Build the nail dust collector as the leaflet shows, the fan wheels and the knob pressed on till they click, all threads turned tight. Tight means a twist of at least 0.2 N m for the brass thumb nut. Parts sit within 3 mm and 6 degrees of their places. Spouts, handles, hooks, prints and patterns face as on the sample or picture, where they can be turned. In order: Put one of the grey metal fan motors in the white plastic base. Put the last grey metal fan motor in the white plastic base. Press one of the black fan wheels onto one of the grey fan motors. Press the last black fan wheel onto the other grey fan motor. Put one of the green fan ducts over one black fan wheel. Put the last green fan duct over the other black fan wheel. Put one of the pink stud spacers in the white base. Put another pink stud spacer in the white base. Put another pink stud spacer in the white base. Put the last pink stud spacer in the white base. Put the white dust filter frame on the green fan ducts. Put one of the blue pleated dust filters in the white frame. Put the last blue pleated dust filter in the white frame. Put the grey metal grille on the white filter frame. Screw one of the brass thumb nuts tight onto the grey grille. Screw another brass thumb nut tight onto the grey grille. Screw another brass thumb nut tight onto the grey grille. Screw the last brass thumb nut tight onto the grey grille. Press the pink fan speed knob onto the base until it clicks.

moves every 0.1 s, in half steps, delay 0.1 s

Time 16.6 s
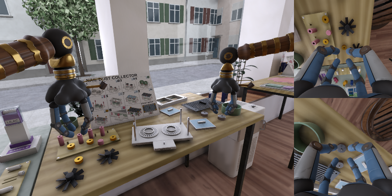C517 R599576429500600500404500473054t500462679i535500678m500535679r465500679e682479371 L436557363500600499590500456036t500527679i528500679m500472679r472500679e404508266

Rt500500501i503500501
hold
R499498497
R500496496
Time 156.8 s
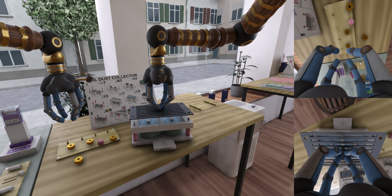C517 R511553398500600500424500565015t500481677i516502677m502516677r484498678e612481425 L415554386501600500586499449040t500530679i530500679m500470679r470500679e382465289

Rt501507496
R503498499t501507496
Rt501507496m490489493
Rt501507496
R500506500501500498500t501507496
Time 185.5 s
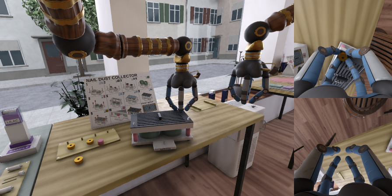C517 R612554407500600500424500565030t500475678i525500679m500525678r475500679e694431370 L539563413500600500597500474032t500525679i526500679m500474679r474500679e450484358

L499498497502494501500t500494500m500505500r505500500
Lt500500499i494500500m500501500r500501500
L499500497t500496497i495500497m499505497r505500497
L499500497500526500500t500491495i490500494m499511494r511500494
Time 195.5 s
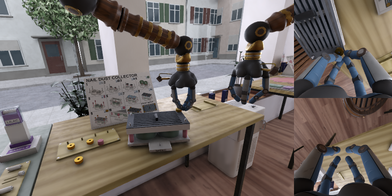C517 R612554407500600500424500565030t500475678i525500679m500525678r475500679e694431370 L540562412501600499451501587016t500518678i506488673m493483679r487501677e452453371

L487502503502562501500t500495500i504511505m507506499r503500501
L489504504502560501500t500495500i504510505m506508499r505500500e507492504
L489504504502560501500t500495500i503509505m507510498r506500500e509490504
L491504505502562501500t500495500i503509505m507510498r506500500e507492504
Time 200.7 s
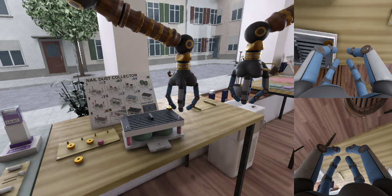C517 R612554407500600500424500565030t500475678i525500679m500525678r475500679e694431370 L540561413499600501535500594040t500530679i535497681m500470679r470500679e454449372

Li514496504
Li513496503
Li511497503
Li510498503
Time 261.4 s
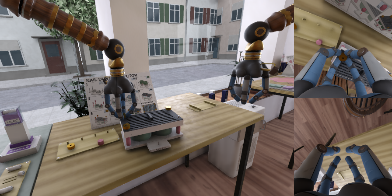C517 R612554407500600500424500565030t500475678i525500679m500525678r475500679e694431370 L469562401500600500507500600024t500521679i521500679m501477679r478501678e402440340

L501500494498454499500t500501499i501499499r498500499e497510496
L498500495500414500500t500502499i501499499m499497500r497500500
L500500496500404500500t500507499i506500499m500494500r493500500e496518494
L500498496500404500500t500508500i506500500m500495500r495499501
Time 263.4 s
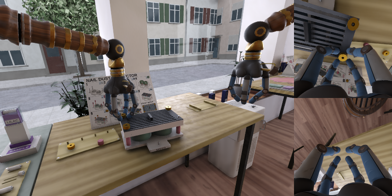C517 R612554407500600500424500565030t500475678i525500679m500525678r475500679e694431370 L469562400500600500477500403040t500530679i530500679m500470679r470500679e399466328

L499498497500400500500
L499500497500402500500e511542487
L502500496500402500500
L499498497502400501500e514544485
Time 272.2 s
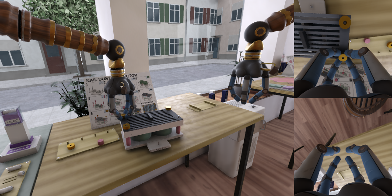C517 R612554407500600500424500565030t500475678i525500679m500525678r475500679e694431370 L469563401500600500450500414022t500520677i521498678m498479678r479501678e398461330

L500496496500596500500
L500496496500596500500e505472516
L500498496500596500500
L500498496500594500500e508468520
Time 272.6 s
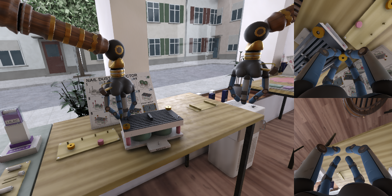C517 R612554407500600500424500565030t500475678i525500679m500525678r475500679e694431370 L469563401500600500405500469022t500521677i521499678m498479678r479501678e399454333

L500496496500594500500
L500496496500596500500
L500496496500596500500e510478516
L500496496500596500500
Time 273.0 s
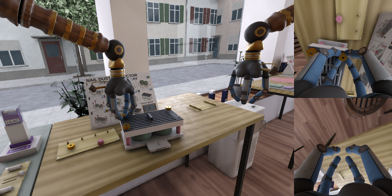C517 R612554407500600500424500565030t500475678i525500679m500525678r475500679e694431370 L469563401500600500408500540022t500521678i521499678m498479678r479501678e400448336

L500496496500596500500e510474516
L500496496500596500500t499490495i485503492r514497492
L500496496500596500500
L500496496500596500500t500495497i491501496m502508496r508498496e506482510
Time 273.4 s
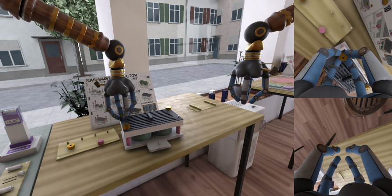C517 R612554407500600500424500565030t500475678i525500679m500525678r475500679e694431370 L469563401500600500458500591022t500521678i521500678m499480678r479501678e401442339

L500496496500594500500t500499500i499500500m500501500r501500500
L500496496500582500500t500501500i500499500m499499500r499500500e508484511
L499498497501516498500t500501500i501500499m499498500r498500500
L499498497501442498500t500501499i501501499m500498500r498500500e499514497
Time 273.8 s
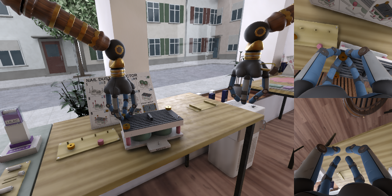C517 R612554407500600500424500565030t500475678i525500679m500525678r475500679e694431370 L469563400500600500525500597025t500523679i523499679m499479678r478502678e403438341

L499498497500408500500t500502499i502500499m500497500r497500500
L499498497500404500500t500506500i506499500m501494500r494500500e496520494
L499500497500404500500t500507500i506500500r495499500
L499500497500404500500t500504501m501495501r496499501e498522495
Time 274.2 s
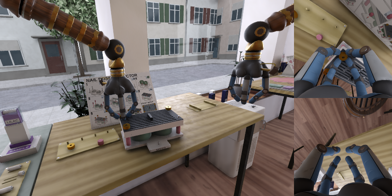C517 R612554407500600500424500565030t500475678i525500679m500525678r475500679e694431370 L469563400500600500470500595031t500526678i526500678m499475678r475501678e401441339

L499500497500404500500i502500501r497499501
L499498497500406500500
L499498497500406500500e497524492
L499500497500404500500i499500500
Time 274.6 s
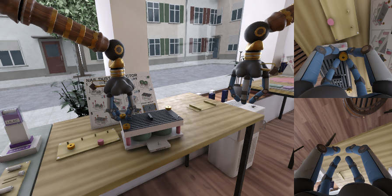C517 R612554407500600500424500565030t500475678i525500679m500525678r475500679e694431370 L469563400500600500414501552040t500530679i530500679m500471679r471500679e400447336

L502500496500404500500
L504500497500404500500i499495499e498528490
L506500496500404500500i498494499
L510498498503404499500i500489500e502530492
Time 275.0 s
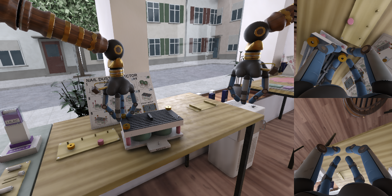C517 R611554407500600500424500565030t500475678i525500679m500525678r475500679e694431370 L468563400500600500402500482040t500530679i530512679m500471679r470500679e399452334

L504500497502404501500i500496500e499530488
L497500496500404500500
L496500498500404500500i501499500e500534487
L496500498500404500500
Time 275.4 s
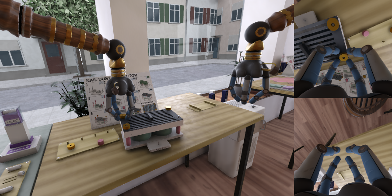C517 R612554407500600500424500565030t500475678i525500679m500525678r475500679e694431370 L469563400500600500439500421040t500530679i529500679m500471679r470500679e399459331

L499498497500402500500m500499500e504540487
L500498496500400500500e504538487
L501498498502400501500
L501500498502400501500e509542487
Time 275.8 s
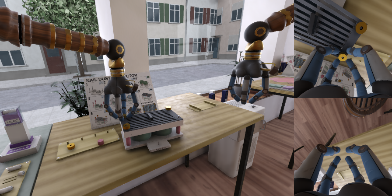C517 R612554407500600500424500565030t500475678i525500679m500525678r475500679e694431370 L469563400500600500509500400040t500530679i530500679m500470679r470500679e399467327

L499500497500400500500
L499500497500402500500e510542485
L499500497500402500500
L499498497502400501500t500497500i498500500m500503500r503500500e512542484
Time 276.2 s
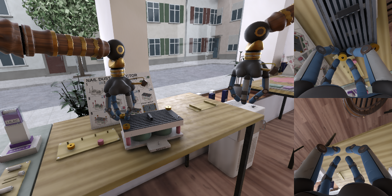C517 R612554407500600500424500565030t500475678i525500679m500525678r475500679e694431370 L469563400500600499575500434040t500530679i530500679m500470679r470500679e400476324

L500500496502398501500t500495500i496500500m500505500r505500500
L500500496500400500500t500495500i496500500m500505500r505500500e520548483
L499500497500432500500t500495500i495500500m500506500r506500500
L501498498502474501500t500495500i495500500m500506500r505500500
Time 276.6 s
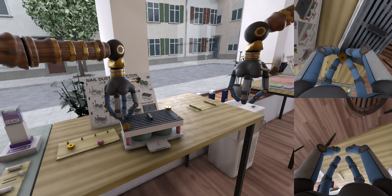C517 R612554407500600500424500565030t500475678i525500679m500525678r475500679e694431370 L469563400500600499600500505032t500526679i527500679m500474679r474500679e404487319

L501498498t500495500i495500500m500506500r505500500
L499500497t500501500i500501500m500501500r506500500
L499500497500504500500t500496498i494500497m500507496r506500497
L499500497500534500500t500489494i485500492m500517491r515500492
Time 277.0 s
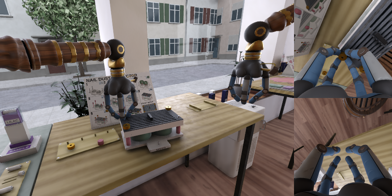C517 R612554407500600500424500565030t500475678i525500679m500525678r475500679e694431370 L469562400500600500599500516026t500523680i524500680m500477680r478500680e404488318

L499500497500576500500t500482490i475500486m500526485r523500485e486460520
L499500497500596500500i474501485m501526484r524499485
L501498498500600500500t500482489i473501483m502528482r526498483e487450522
L501498498501602498500i473502484m505528483
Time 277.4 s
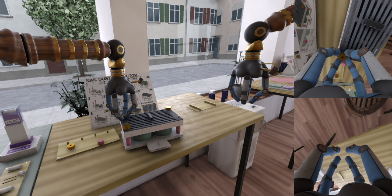C517 R612554407500600500424500565030t500475678i525500679m500525678r475500679e694431370 L469563400500600500598500479023t500521678i523499678m498479679r480501679e402482321

L501498498501602498500t500485492i476504486m510523486r523496486e489452521
L501496498500600500500t500484491i474504485m511525485r525496484
L501496498500600500500i473504484m511525484e496456522
L501498498498602499500i474509484m512525484
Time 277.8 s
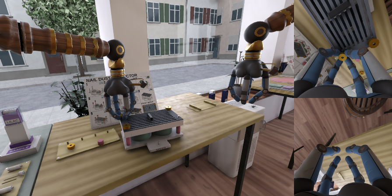C517 R612554407500600500424500565030t500475678i525500679m500525678r475500679e694431370 L469563400499600500548501412020t500520678i523495678m494480678r481502678e399472325

L504498497498600499500t500483490i474511484e500460522
L504496496500598500500
L504496496500598500500e500464518
L505498494498596499500i473511484r524497485
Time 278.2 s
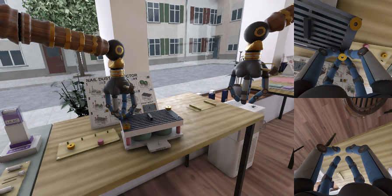C517 R612554407500600500424500565030t500475678i525500679m500525678r475500679e694431370 L468563401499600500475500403021t500520678i523496678m498480678r481500678e398463329

L505498494498590499500e503468517
L504496493500578500500i474512484m510525485r524496485e504472515
L504496493500568500500e505478513
L504498493500564500500e504482511
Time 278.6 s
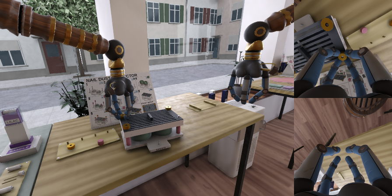C517 R612554407500600500424500565030t500475678i525500679m500525678r475500679e694431370 L468563401500600500420500440021t500521678i523496678m498480678r481500678e399456332

L502498492500564500500e504480511
L502498492500564500500i472510483m508523485r520501487e504480511
L502498492500564500500e503484508
L499498493500562500500i472510483m508522486r519502488e503484508
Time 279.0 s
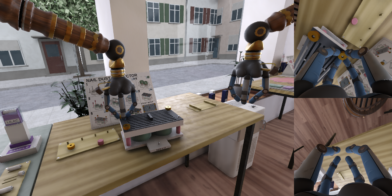C517 R612554407500600500424500565030t500475678i525500679m500525678r475500679e694431370 L469563401500600500401500484021t500522679i524498678m500481678r483496677e399451335

L499498493500562500500
L496498494500564500500
L496498494500564500500r519503489e502486505
L496498494500564500500
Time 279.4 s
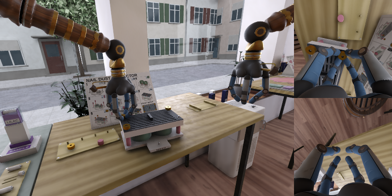C517 R612554407500600500424500565030t500475678i525500679m500525678r475500679e694431370 L469563401500600500405500532021t500522678i524498678m500481678r483497677e400448336

L496498496500564500500t500481489m508521487r518504489e502484505
L496498496501562498500
L495498497500562500500e502484505
L493498496500564500500
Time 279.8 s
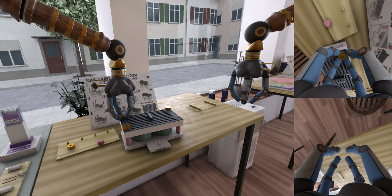C517 R612554407500600500424500565030t500475678i525500679m500525678r475500679e694431370 L470563400500600500431500572021t500522679i524498678m500481678r483497677e401444338

L492498498500564500500i471510482m509520487r518504489
L494496499500564500500e504484506
L494496499500552500500t500480489m509520488r517505490
L493496501500526500500
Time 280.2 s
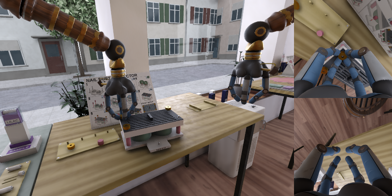C517 R612554407500600500424500565030t500475678i525500679m500525678r475500679e694431370 L470563400500600500473500596021t500522679i524498678m500481678r483498677e402441339

hold
Li471511482m510519488
hold
L493496501502512501500
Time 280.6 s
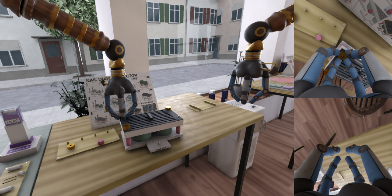C517 R612554407500600500424500565030t500475678i525500679m500525678r475500679e694431370 L470563400501600499484501599021t500522679i524498678m500481678r483498677e402441340

L493496501502536501500m510518489r516505491
L493496501500556500500e508484511
L494496504500564500500t500479488m512518489
L496498503500566500500t500479488i471513481r517503490
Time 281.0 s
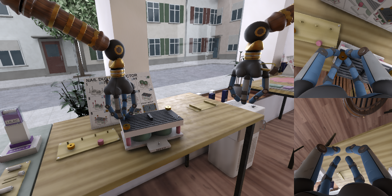C517 R612554407500600500424500565030t500475678i525500679m500525678r475500679e694431370 L469563400500600500508500600022t500522679i523497678m497481678r482500678e402439340

L500498500500566500500t500478486i472507482m505519489r521502488
L500498500502554501500t500479487i473504483m502520488r522502487e505488507
L500498500502528501500
Lt500481488i474503484m503522488
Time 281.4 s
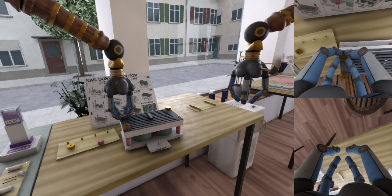C517 R612554407500600500424500565030t500475678i525500679m500525678r475500679e694431370 L469563400500600500553500585021t500520678i519504677m503479678r479503679e403436341

hold
Li475504484m503522487r524500486
Lt500489494i486502492m502513493r514500493
L503498499500498500500t500499499i498500499m500501499r501500499
L503498499500496500500t500501500i501500500m500499500r499500500
Lt500502500i501501500m500499500r499500500
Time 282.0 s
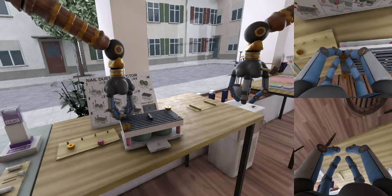C517 R612554407500600500424500565030t500475678i525500679m500525678r475500679e694431370 L469563400500600499553501585024t500521678i521502677m503478679r478502679e403436342

Lt500502500i501501500m500499500r498501500
Lt500503500i502501499m500499499r498501500
Lt500506500i507500500m499494499r493499500
Lt500506500i509498501m498493499r494498500
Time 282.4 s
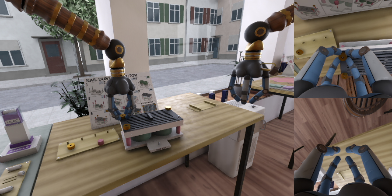C517 R612554407500600500424500565030t500475678i525500679m500525678r475500679e694431370 L469563401500600499552501585029t500524678i523503677m503475679r476503679e404436342

Li507498502m497494500
Li502498501m498498500
Lr499499500
Lt500501501r500499500
hold
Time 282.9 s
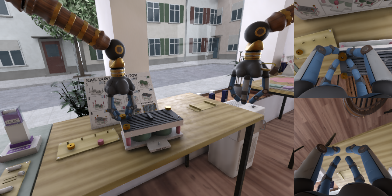C517 R612554407500600500424500565030t500475678i525500679m500525678r475500679e694431370 L469563400500600499552501585040t500530679i530500678m500470678r470500679e403436342

hold
L498498495503500499500
L497498492503492499500e490510488
L497500492502458501500e486544479
L498500495500424500500
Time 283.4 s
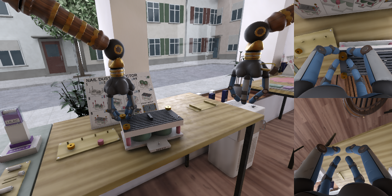C517 R612554407500600500424500565030t500475678i525500679m500525678r475500679e694431370 L469562400500600500546500589041t500530679i530500678m500470678r470500679e402437341

L499500497500408500500
L498498499500404500500
L499500497500404500500e499530493
L501498498502404501500
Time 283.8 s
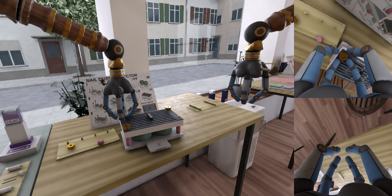C517 R612554407500600500424500565030t500475678i525500679m500525678r475500679e694431370 L468563400500600500479500598041t500530679i530500678m500470678r470500679e399446336

L502498496502404501500e499526493
L499500497500404500500
L497500496500406500500e500530491
L499500497500406500500
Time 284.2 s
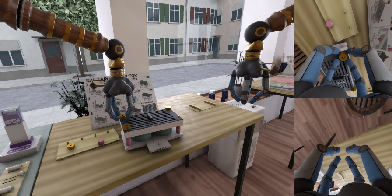C517 R612554407500600500424500565030t500475678i525500679m500525678r475500679e694431370 L469563400500600500419500559041t500530679i530500678m500470678r471500679e399452334

L501498498500404500500e502530492
L499500497500426500500t500494500i496500501m500504501r505500500
L499498497500464500500
Lt500494500i495500500m500505500r505500500
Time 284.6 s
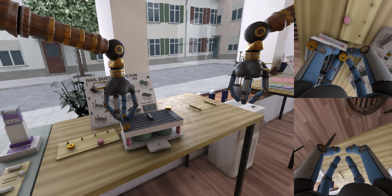C517 R612554407500600500424500565030t500475678i525500679m500525678r475500679e694431370 L469563400500600500400500506039t500529679i529500679m500470679r471500679e398458331

Lt500494500i494500500m500506500r506500500
Lt500494500i494500500m500506500r506500500
Lt500496500i494500500m500506500r500500499
Lt500500499i493500499m500501499
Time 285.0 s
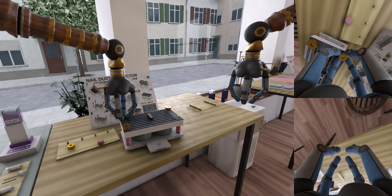C517 R612554407500600500424500565030t500475678i525500679m500525678r475500679e694431370 L469562400500600500400500502026t500522680i522500680m500476680r476500680e398458331

Lt500494496i493500496m500507496r509500496
Lt500489494i488500493m500513493r516500493
Lm501514493
Lr516500493
Lt500489495i487500492m500516492r517500492
Lt500488494i485500491m500517491r518500491
Li484500491m500518491r519500491
hold
